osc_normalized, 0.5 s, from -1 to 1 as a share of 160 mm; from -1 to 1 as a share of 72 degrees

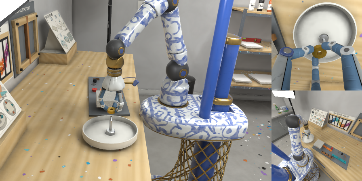R 365 227 980, 0 0 -100, 41 91 0, 27, tips 0 -16 142, 22 8 145, -23 8 144. Base. Camera 357 1231 1475, -8 -92 -38, -100 5 8

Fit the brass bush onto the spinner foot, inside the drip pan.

[-0.011, 0.077, -0.018, 0.000, 0.000, 0.000, 0.84, 0.000, 0.000, 0.000, 0.000, 0.000, 0.000, 0.000, 0.000, 0.000, 0.000, 0.000, 0.000]
